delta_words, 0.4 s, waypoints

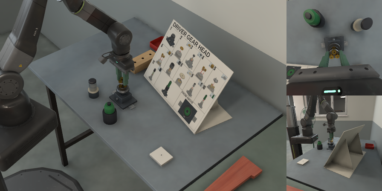R -87 1127 1339, 0 100 0, -64 0 77, 32. Base. Camera 2022, 0 67 74, 100 0 0

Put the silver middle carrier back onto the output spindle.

R down 8 tipaway 0 close 11 B500500500
